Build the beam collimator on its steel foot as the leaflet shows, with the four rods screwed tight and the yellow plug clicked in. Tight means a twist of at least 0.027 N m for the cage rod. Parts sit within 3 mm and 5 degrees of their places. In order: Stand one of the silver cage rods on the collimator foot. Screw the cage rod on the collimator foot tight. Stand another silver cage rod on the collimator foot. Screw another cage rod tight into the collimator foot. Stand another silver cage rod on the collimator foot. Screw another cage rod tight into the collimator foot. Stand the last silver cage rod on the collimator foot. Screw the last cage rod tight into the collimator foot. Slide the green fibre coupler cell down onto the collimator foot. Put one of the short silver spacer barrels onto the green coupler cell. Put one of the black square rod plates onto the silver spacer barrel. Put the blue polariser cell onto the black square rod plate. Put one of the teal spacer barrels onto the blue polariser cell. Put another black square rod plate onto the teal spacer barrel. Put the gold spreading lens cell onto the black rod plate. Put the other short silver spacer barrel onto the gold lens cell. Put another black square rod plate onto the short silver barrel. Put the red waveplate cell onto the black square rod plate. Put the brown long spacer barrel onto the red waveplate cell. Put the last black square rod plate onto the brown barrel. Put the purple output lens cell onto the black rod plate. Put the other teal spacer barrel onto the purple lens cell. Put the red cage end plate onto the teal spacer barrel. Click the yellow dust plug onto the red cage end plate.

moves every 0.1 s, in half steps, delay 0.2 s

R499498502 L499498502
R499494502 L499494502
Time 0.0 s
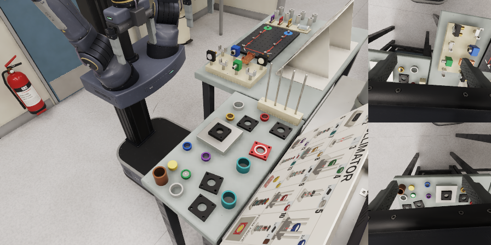C546 R460584401500600500562500579110e389532435 L505590458500600500562500579110e493531535

R499480502e500482500 L499480502e500482500
R498462504e500464500 L498462504e500464500
R498450504e500454500 L498450504e500454500
R498452504e500456500 L498452504e500456500
R499454502e500456500 L499456502e500456500
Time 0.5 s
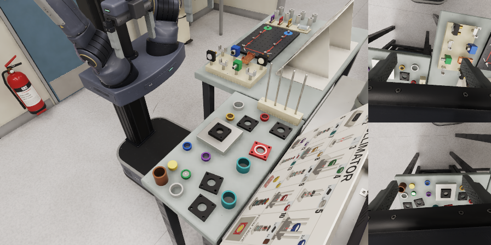C546 R460579401500600500562500579110e389528435 L505584458500600500562500579110e493527535

R499468502e500458500 L499468502e501460498
R499484502
L499496502
hold
hold
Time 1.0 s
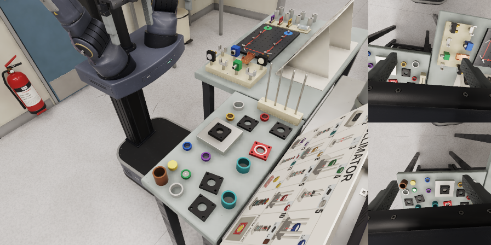C546 R460571402500600500561500579110e389518435 L505577458500600500562500579110e493517535

hold
B500496500
B500486500
B501471500
B501457500
R492502492 B501447500
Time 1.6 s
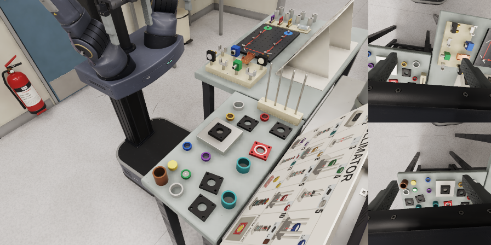C546 R459570400500600500562500579110e388518433 L505576457500600500562500579110e491517533

B501442500
B502443500
B501447500
B501458499
B501470499
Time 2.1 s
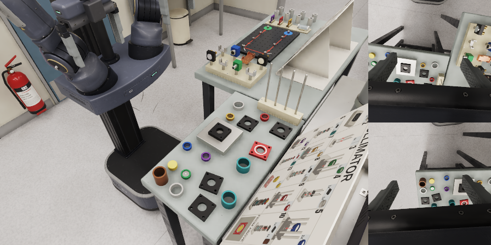C546 R442571377500600500562500579110e372518411 L487576434500600500562500579110e475517511

B501485500
B505491495
B514486484
B525475472
B533466463
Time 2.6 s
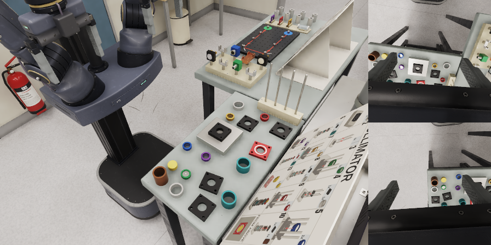C546 R434571366500600500562500578110e364518399 L480576423500600500562500578110e467517500

B536463459
B534465461
B528471468
B519481479
B509492490
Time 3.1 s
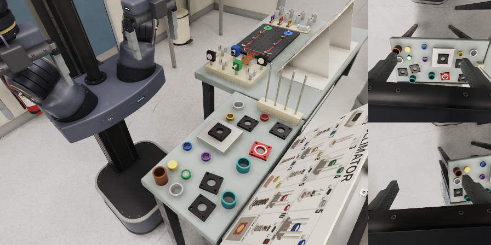C546 R422571338500600500572500570110e356518381 L474577387500600500572500570110e472517467

hold
hold
hold
hold
hold
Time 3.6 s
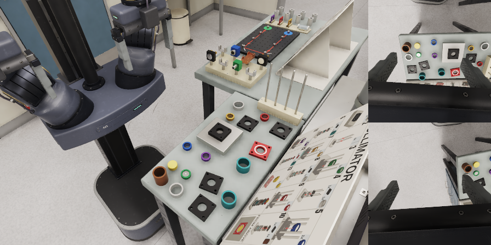C546 R417570332500600500574500567110e353518376 L472576380500600500574500567110e473517458

hold
hold
R498498504
hold
R502502501501504498460 L503500503500498500460
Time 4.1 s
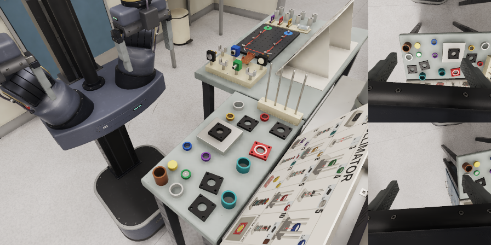C546 R417571331500600500574500567110e353518376 L472576379500600500574500567110e473517457

R510514498506518492460 L518504510500490500460
R520528493511534483460 L534510517500480500460
R533542488519556475500 L554518525500468500500
R542552483524572469460 L571524532500458500460
R543554481528580469463 L581524539500454500460
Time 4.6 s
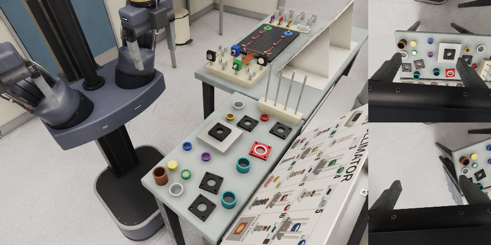C546 R419574330506600504582493557099e354518376 L476577380500600500569500572095e473517458

R541552480531586472500 L589526542500450500460
R541550480534588475500 L591528541500448500460
R539548480535586478500 L588528539499448497467
R535548478535586480500 L588528539501448498500
R534548477536588482500 L589528540500448500500
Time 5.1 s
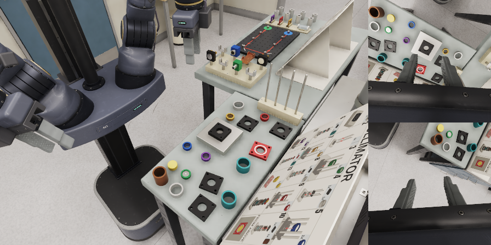C546 R431588324538592513592464483048e356518373 L498585389499600500533500595040e476518464

R534546477535586484500 L589528540500448500500
R532546475534586486500 L589528540501448498500
R530546476534588486500 L589528540501448498500
R528544475531588487500 L588528539499450497500
R525542476529586488500 L589528542498448499500
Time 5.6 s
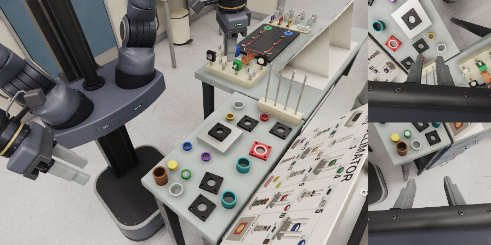C546 R441603317560580499535473410048e360519370 L524593400499600500480500598022e479519463

R524538480524578489500 L588528539500448500500
R519532482520566489500 L582526537501452498500
R513524486515550491500 L569522531501460498500
R506516492509536495500 L558518527501466498500
R504508495503520497500 L543514521498474499500
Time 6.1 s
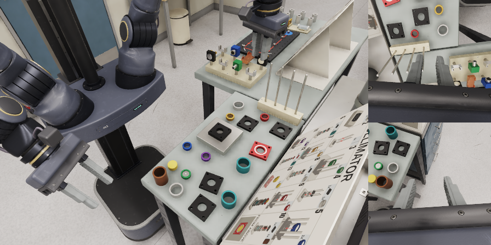C546 R447613310559577475466496406048e366519366 L548601409500600500438500579022e487523456

R501502498501508498500 L529508514498484499500
R497500501 L516502509501490498500
R497498501500500500500
hold
hold
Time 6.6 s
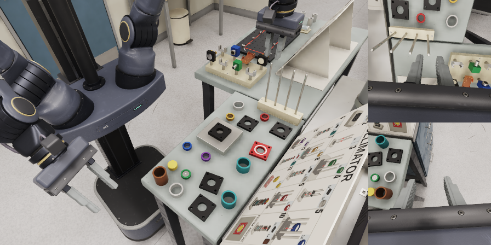C546 R448615309557576470453500411048e370519366 L557604413500600500425500566022e492526453

hold
hold
hold
R497498503 L497498501
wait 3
L497510501
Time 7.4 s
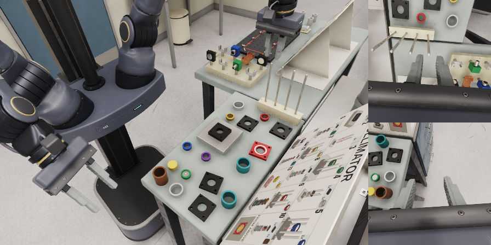C546 R448615309557577470454500411048e370519366 L557604413500600500425500566022e492526453

L500526500
L500540500
L501548498
L501544498
L500536500
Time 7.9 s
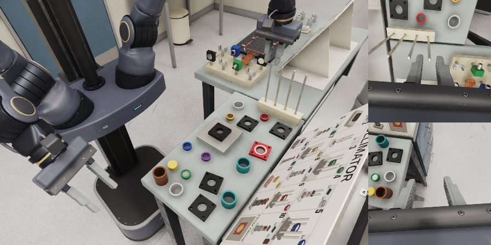C546 R448615309557577470454500411048e370519366 L557610413500600500425500566022e493527452

L500524500
L498514499
hold
hold
hold
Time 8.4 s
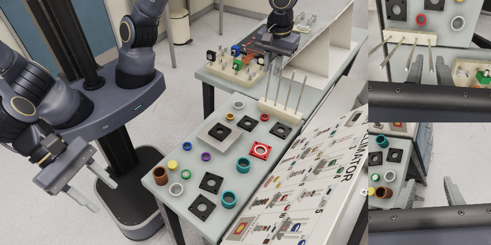C546 R448615309557577470454500411048e370519366 L557618412500600500425500566022e495529450

L499498502500500500493
hold
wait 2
L497498501498500499494
hold
L497498501500500500497
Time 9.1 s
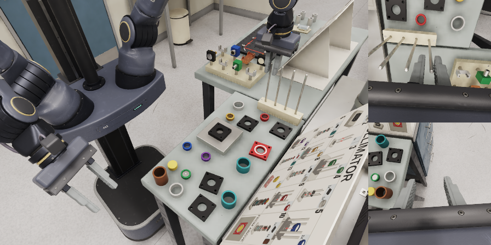C546 R448615309557577470454500411048e370519366 L558618412500600500425500566008e495529450

hold
hold
hold
L499498502500500500497
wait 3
L497480501
L496458500
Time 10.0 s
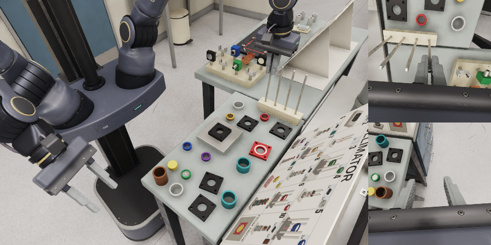C546 R448615309557577470454500411048e370519366 L558618412500600500425500566005e495529450

L492436499500498500500
L483426493500494500500
L455446472500484500500
L426474454500474500500
L410492445500468500500
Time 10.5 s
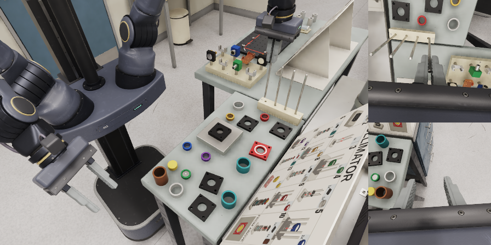C546 R448615309557577470454500411048e370519367 L555605411500600500423500563005e492526452

L409496444500466500500
L410498445499466502500
L410498445499466502500
R499498502 L409496442500466500500
L410496445500466500500
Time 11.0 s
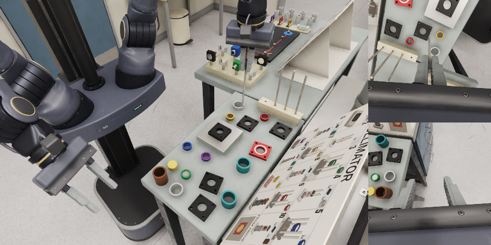C546 R448615309557577470454500411048e370519366 L532603396500600500407500538005e482521452

L415498449500468500500
L425500455500472500500
L447512467499480502500
L467524482499488502500
L483524493
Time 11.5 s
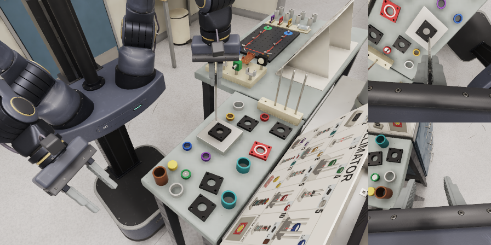C546 R448615309557577470454500411048e370519366 L510603382500600500401500511005e475519448

L494518500498498499500
hold
L501502503
hold
hold
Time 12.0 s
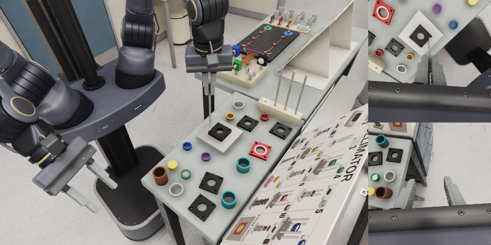C546 R448615309557577470454500411048e370519367 L507608381500600500400500506005e474519445

L499502502
L499504502
L500506500
L500504500
L499502502
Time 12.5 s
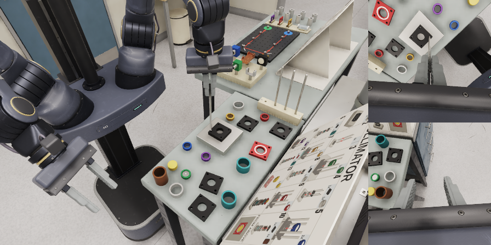C546 R448615309557577470454500411048e370519366 L507609380500600500400500507005e474519445

hold
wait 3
L497498501
hold
hold
hold
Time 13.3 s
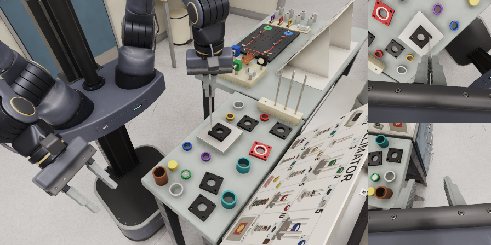C546 R448615309557577470454500411048e370519366 L507609380500600500400500507005e474520445

L499500502
L499502502
L499504502
L499504502
L499504502
L499504502
L499498502
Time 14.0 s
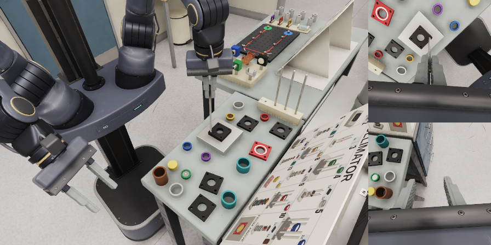C546 R448615309557577470454500411048e370519366 L507610380500600500400500507005e474520444

hold
hold
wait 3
L498498499500546500500
L498498499500592500500
L500498500500612500500
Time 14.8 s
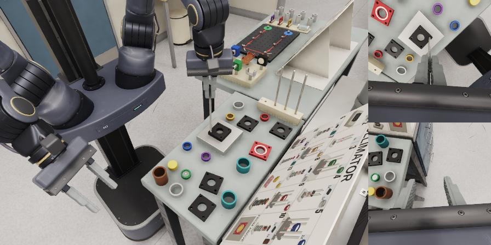C546 R448615309557577470454500411048e370519366 L507610380500600500400500507005e474520444

L500498500500614500500
L498498499500614500500
L498498499500616500500
L500498500500612500500
L500498500500614500500
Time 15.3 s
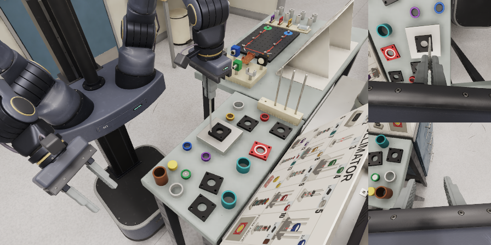C546 R448615309557577470454500411048e370519366 L507610380500600500449500586005e479521447

L498498499500614500500
L498498499500614500500
L498498499500614500500
L498498499500614500500
L498498499500614500500
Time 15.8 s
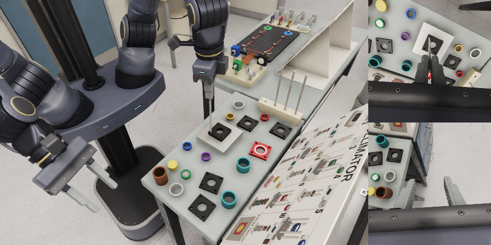C546 R448615309557577470454500411048e370519366 L507610380500600500548500588005e483522449

L498498499500614500500
L498498499500614500500
L498498499500614500500
L498498499500614500500
L498498499500616500500
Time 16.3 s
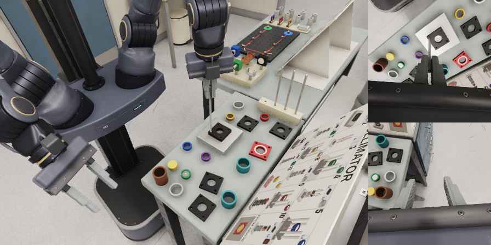C546 R448615309557577470454500411048e370519366 L507610380500600500600500504005e488524451

L498498499500614500500
L498498499500612500500
L498498499500614500500
L498498499500612500500
L498498499500614500500
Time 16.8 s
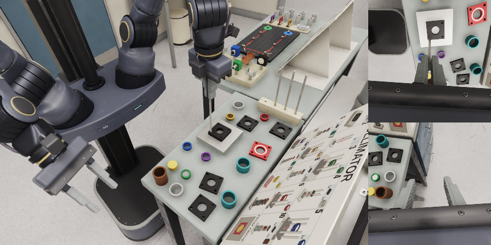C546 R448615309557577470454500411048e370519366 L507610380500600500561500421005e492526453

L498498499500610500514
L498498499500600500507
L498498499500584500500
L498498499500550500500
L498498499499518502500
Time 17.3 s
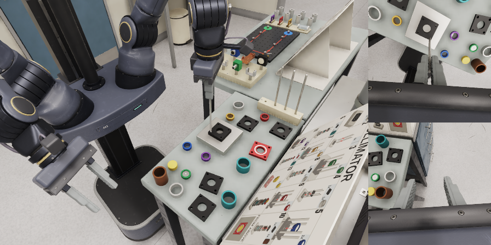C546 R448615309557577470454500411048e370519366 L507611380500600500456500410005e496529454

hold
L498498504500500500500
hold
hold
hold
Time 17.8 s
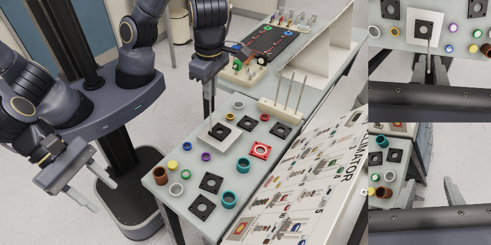C546 R448615309557577470454500411048e370519366 L507610380500600500437500422012e497530455

L499500502500454500500
L499500502500408500500
L498498504500386500500
L497498503500388500500
L497498501501386498500
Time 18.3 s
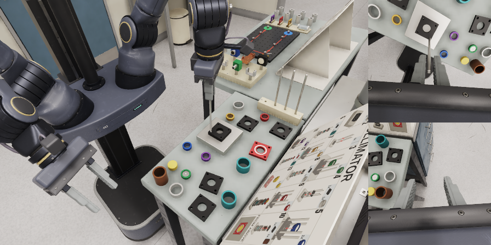C546 R448615309557577470454500411048e370519367 L507611380500600500476500403012e496529454

L499498502501386498500
L499498502500386500500
L498498504500386500500
L499498502500386500500
L499500502500388500500
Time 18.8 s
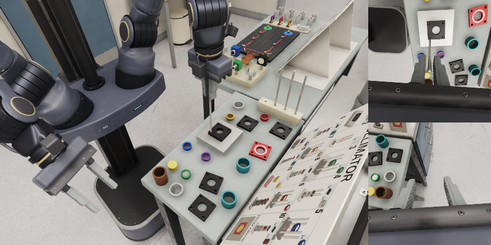C546 R448615309557577470454500411048e370519367 L507610380500600500572500431012e491526453

L499500502500388500500
L497498501500388500500e492496494
L497498501501388498500
L499498502500388500500
L499498502500386500500
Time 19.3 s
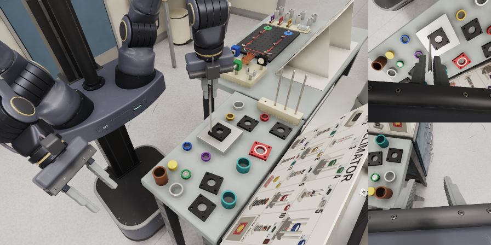C546 R448615309557577470454500411048e370519366 L507610380500600500596500527012e487524451

L498498504500388500500
L498500504500386500500
L499500502500386500500
L499498502500388500500
L499498502500388500500
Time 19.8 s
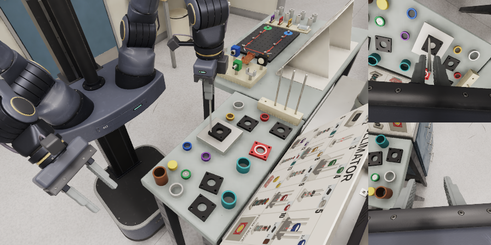C546 R448615309557577470454500411048e370519366 L507610381500600500524500597012e483522449

L499498502501390498500
L497498501501386498500
L497498501500386500500
L499500502498390499495
L499500502500402500500
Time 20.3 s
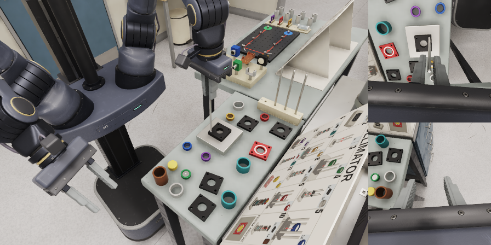C546 R448615309557577470454500411048e370519366 L507610380500600500428500569012e478521446

L499498502500418500500
L499498502500450500497
hold
L498498504500498500500
hold
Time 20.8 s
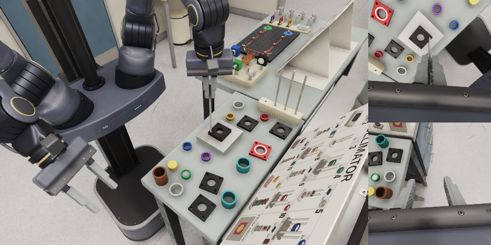C546 R448615309557577470454500411048e370519366 L507610380500600500400500508005e474520444

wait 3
L497498501500546500500
L497498501500592500500
L498498504500612500500
L498498504500612500500
L499498502500614500500
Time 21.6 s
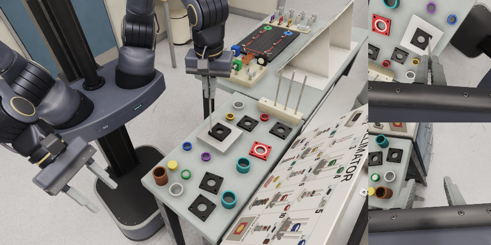C546 R448615309557577470454500411048e370519366 L507610380500600500408500539005e476520445

L499498502500612500500
L499498502500614500500
L499498502500614500500
L499498502500612500500
L499498502500612500500
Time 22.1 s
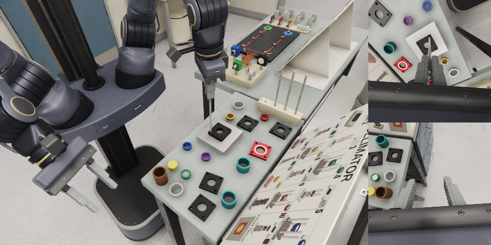C546 R448615309557577470454500411048e370519366 L507610380500600500487500599005e480521448

L497498501500612500500
L497498501500614500500
L497498501500614500500
L497498501500614500500
L497498501500614500500
